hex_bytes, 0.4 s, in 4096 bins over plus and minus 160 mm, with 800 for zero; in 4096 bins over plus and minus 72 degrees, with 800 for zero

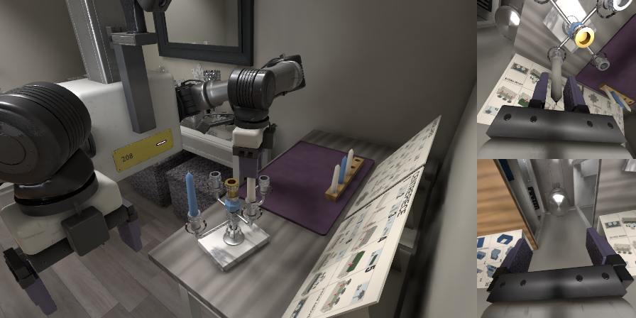R -183 261 219, 0 100 0, 62 0 79, 94. L 22 300 504, -1 100 0, 31 0 95, 29. Base. Camera 593, -1 48 88, 100 2 0

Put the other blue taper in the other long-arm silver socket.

8008008008008008000006D68EA54080080181DB0E800800800
